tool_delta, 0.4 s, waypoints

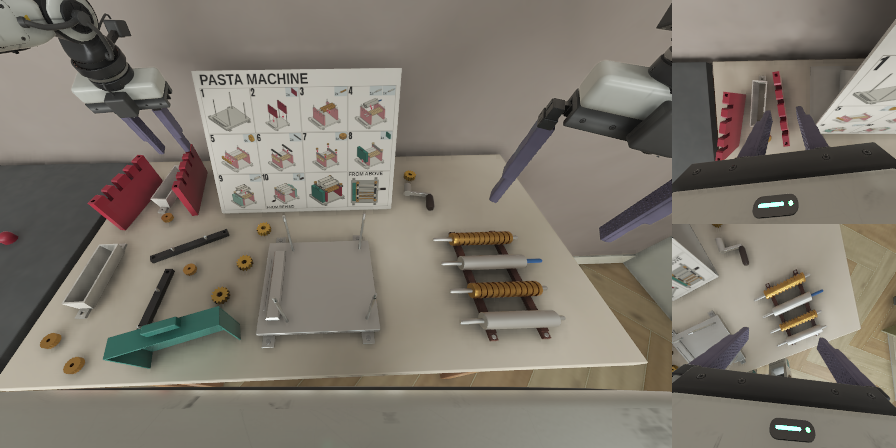R 300 255 216, 0 100 0, 87 0 -50, 128. L -378 335 477, -4 97 24, 99 0 17, 45. Base. Head 0 53. Camera 493, 0 80 60, 100 0 0

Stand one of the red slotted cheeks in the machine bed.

R500500500 L498493533500501500500 B500500500 E500500
